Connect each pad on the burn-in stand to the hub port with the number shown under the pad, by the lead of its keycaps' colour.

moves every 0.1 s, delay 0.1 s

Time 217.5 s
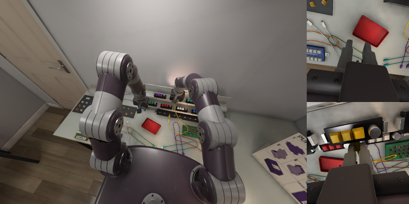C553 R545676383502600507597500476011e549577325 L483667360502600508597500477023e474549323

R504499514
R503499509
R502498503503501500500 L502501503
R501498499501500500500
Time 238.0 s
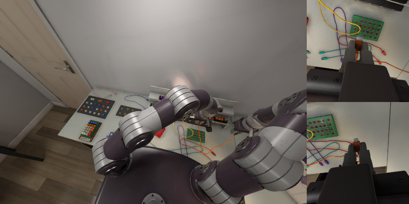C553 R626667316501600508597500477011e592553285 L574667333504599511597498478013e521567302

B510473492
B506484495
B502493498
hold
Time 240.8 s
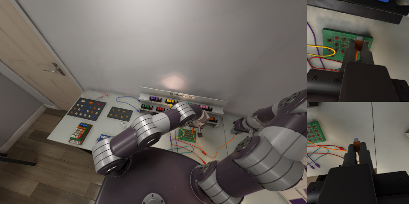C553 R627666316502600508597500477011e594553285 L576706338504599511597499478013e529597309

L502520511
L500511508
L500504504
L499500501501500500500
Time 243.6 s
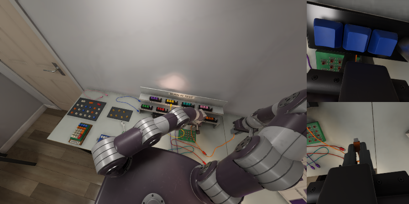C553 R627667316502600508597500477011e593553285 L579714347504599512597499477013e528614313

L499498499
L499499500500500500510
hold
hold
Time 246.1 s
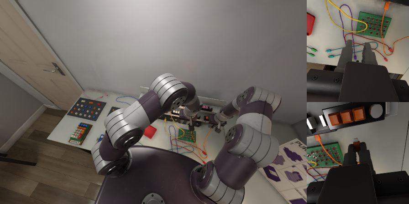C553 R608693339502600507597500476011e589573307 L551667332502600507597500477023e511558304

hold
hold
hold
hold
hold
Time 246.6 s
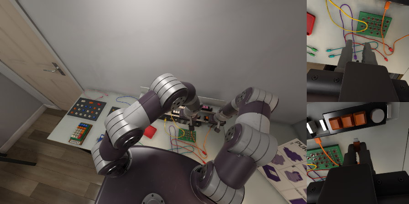C553 R608694340502600508597500476011e589575308 L551667333501600507597500477023e511558305

R500499500
L499499499
hold
R499499499
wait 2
R502500500
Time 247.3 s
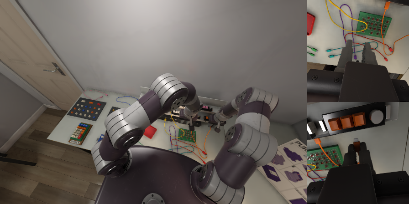C553 R609694340502600508597500476011e590575308 L552667332501600507597500477023e511558305

R505500501
R504500503
R502499506
R500499506
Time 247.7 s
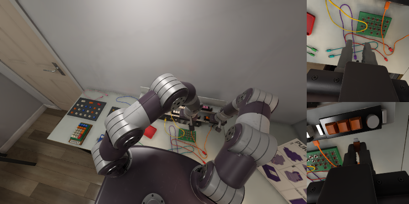C553 R610695341502600507597500476011e591576308 L551667333501600507597500477023e511558305

R499499504
R500498503
R500498504
R500499505501501500500
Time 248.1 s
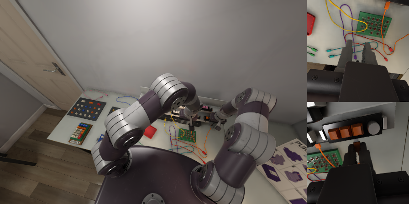C553 R611695343502600507597500476011e591577309 L552667332501600507597500477023e511558304

R501498507
R502498509502500499500
R503498511
R503498512503500499500 L500500501
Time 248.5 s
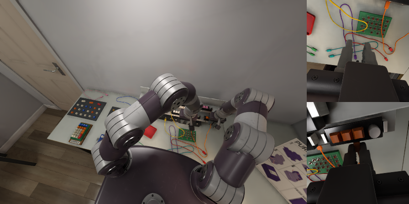C553 R611695346502600507597500476011e591578311 L552667333501600507597500477023e511558305

R503498513504500499500
R504498513
L499500502
R502498507503500498500
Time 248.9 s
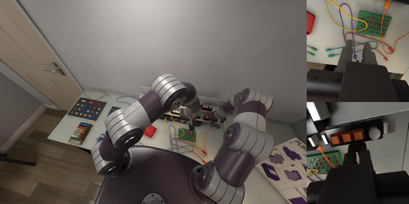C553 R611695347501600507597501476011e591579312 L552667334501600507597500477023e512558307

R501498502502500498500
R500498498501501499500
R499498496
hold
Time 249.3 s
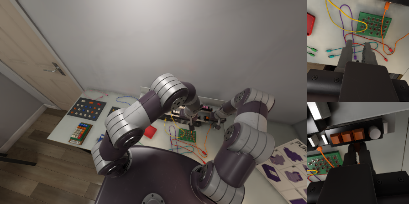C553 R611695345502600508597500476011e590578310 L552667333501600507597500477023e511558304

R499498496500500500500
hold
hold
R499498498
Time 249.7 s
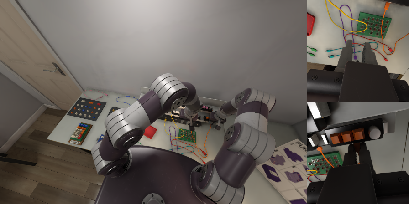C553 R611695345502600508597500476011e590578309 L552667332501600507597500477023e511558304

R499498499500500500510
hold
hold
hold
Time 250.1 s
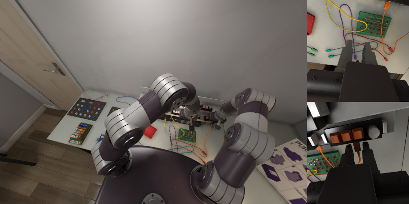C553 R611694345502600509597500476021e590578310 L552667332501600507597500477023e511558305

R499499499
R498492495
R497483490
R495470485
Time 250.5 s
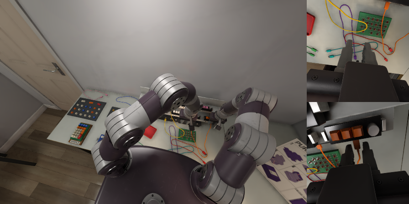C553 R611692344502600508597500476021e590576309 L552667332501600507597500477023e511558304

R494460480
R493454476
R493454473
R493462474499500500500
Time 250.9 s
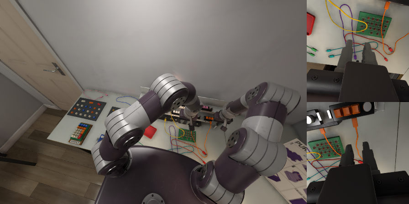C553 R609676335502600509597500476021e587562301 L552667333501600507597500477023e511558305

R494473479
R496485487
hold
hold
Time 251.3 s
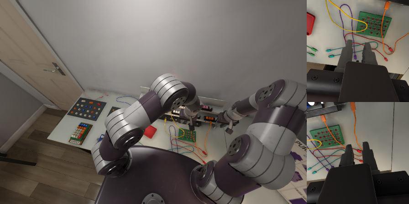C553 R607666328502600509597500476021e583551292 L552667333501600507597500477023e511558305

hold
hold
B497504500
B492512500
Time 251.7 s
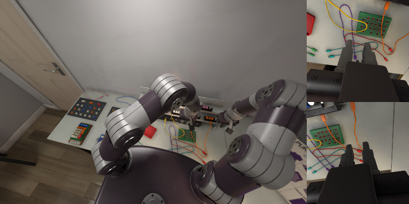C553 R607666328502600508597500476021e583551292 L552667333501600507597500477023e511558305

B487520500
B482528500
B476536500
B471543500
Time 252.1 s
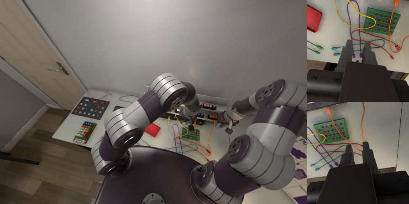C553 R606667328502600508597500476021e583551292 L551667332501600507597500477023e512557305

B468548499
B466552499
B464555500
B462557500
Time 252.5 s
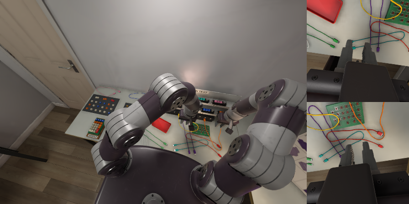C553 R607666328502600508597500476021e586551293 L551667333501600507597500477023e514558306

B461558500
B462557500
B464555500
B465552499
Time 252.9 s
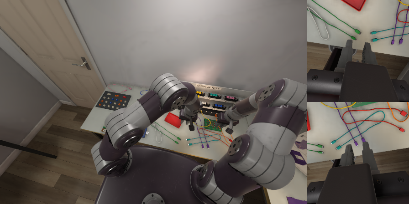C553 R607666328502600508597500476021e587551294 L552667333502600507597500477023e515558306

B467549499
B472543500
B476536500
B480529500
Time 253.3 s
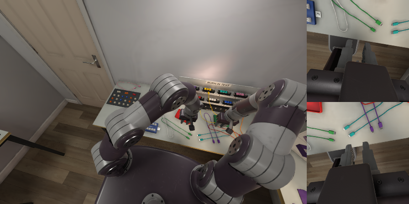C553 R608666329502600508597500476021e586551294 L552667333502600507597500477023e515558306

B486521500
B492513500
R502500500500500500500
hold
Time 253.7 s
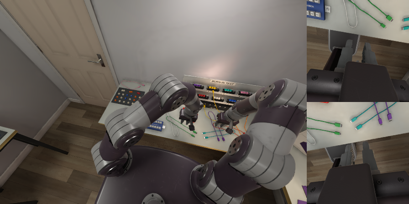C553 R608666329503600508597500476021e584551293 L552667333502600507597500477023e513558305

R501500500
hold
hold
hold
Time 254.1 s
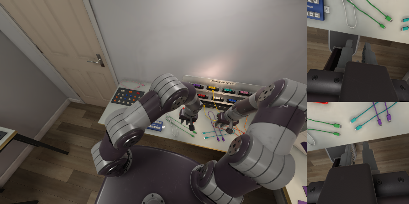C553 R607667328502600508597500476021e582551292 L551667333501600507597500477023e511558305

hold
hold
hold
hold
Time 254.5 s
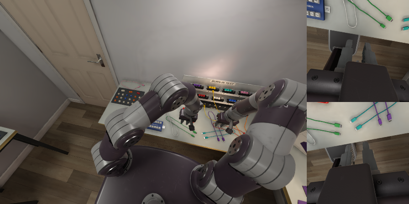C553 R607666328502600508597500476021e583551292 L552667333501600507597500477023e511558305

R500499497500501500500 L499500499500501500497
R506501489499509500500 L504503499500509500500
R515503480498518500500 L511508498500518500500
R524506470498528501500 L517513498500526500500
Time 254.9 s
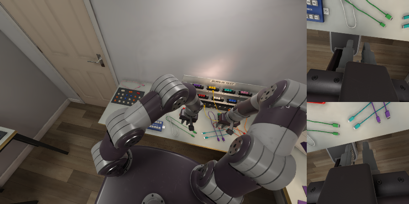C553 R610667325503600507595500468021e584551291 L554668333502600506595500468020e512559305

R528507464498533501500 L521516498500532500500
R526507466497530501500 L523517497500536500500
R520505474498524501500 L523517497500537499500
R510502485499514501500 L522518498501538499500
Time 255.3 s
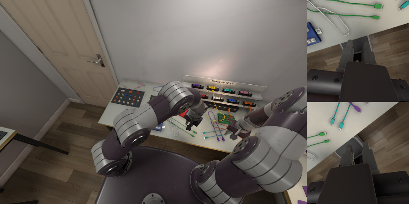C553 R620670312503600503573500431021e591553287 L563676332504600504569500428020e518566306

R502500494499505500500 L520520498501537499500
L517522497500537500500
L515524498500537500500
L512526498500537499500
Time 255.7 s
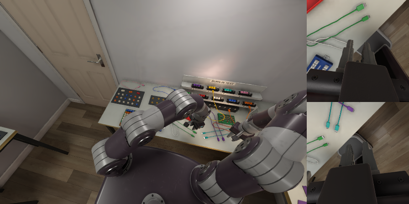C553 R622671309502600502567500425021e593554285 L571685331505600501521500402020e524577307

L510527498500537499500
L509528498501537499500
L509526498501535499500
L507522498500530499500
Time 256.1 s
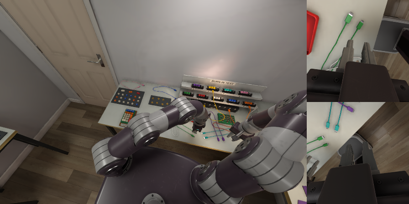C553 R622671309502600502567500426021e593554285 L576697330506600498467500406020e528590309

L505517499500523500500
L502509499501512499500
L499502499501504499500
hold
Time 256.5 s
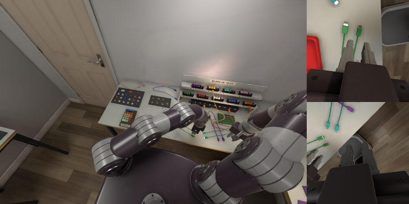C553 R622671309502600502567500426021e593554285 L578703330505600496442500418020e529599309

L499499499500500500500
hold
L499499500
hold
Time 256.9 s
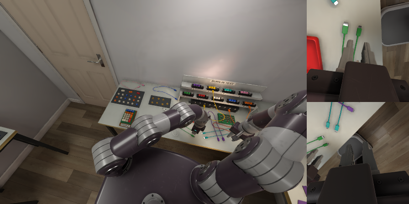C553 R622671309502600502567500426021e593554285 L578703330505600496442500419020e530599309

hold
L499514498500501500500
L499529497500502500500
L500535498
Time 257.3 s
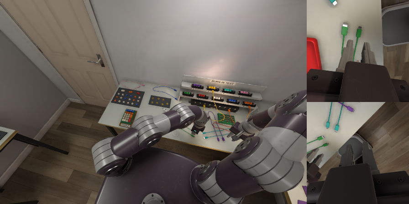C553 R622671309502600502567500426021e593554285 L578707330505600496441499419020e530601309

L500533498500501499500
L499525499
L498516499
L499509499
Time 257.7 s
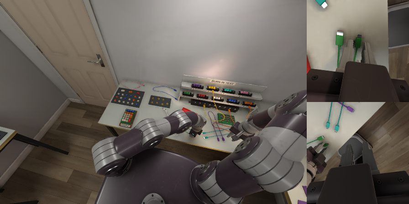C553 R622671309502600502567500426021e593554285 L578720329505600495440499420020e530614309

L499506499
hold
L499503500500500500479
hold
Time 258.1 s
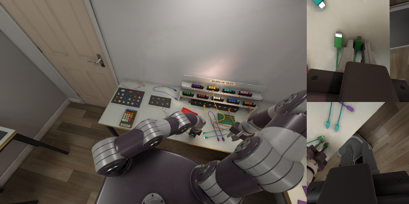C553 R622671310502600502567500426021e593554285 L579722329505600496440500420020e530617309

hold
hold
hold
hold
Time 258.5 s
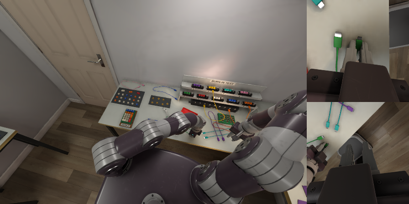C553 R623671310502600502567500426021e594554286 L579722330505600495440499420011e530618310

R499499500 L499491500
R497499501 L498479499500500500500
R489499507500497500500 L494469498
R479501514501494499500 L487466496500501501500
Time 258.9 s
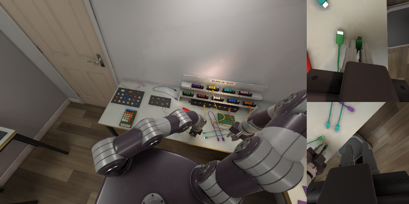C553 R621671310502600502567500426021e593554285 L578716329505600496440499420011e530613309

R469503523501491499500 L475471496500503501500
R462504530500489500500 L463478495500505501500
R459505534500488500500 L453484494500506501500
R458506535501487500500 L448487493500507501500
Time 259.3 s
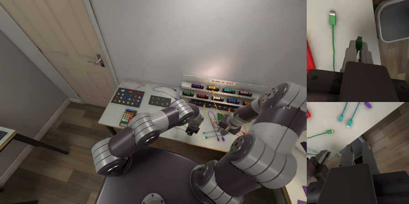C553 R609673321503600502577499436021e587554292 L567706328505600496436500423011e527595310

R457506535501487500500 L446488492500507501500
R457506535501487500500 L446489491501507502500
R458506535501487501500 L445489491501506502500
R458506535501487501500 L445489492501507502500
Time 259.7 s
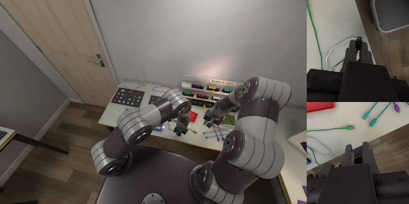C553 R591676336503600503587498451021e577557302 L545701325504600497429500430011e520581311

R458506536501487501500 L445489492500507501500
R457506536501487500500 L446489492500507501500
R457506536502487500500 L446490492501507502500
R457506535502487501500 L448490492501507502500
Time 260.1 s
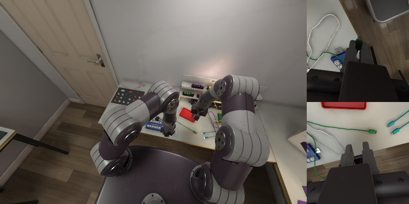C553 R574678352503600504595499469021e566562310 L523696322503600497422500437011e509572313

R459505535501487501500 L456492493500505501500
R458506536501487501500 L466494494500504501500
R458507536501487501500 L481497496
R460509535501487500500 L493499498
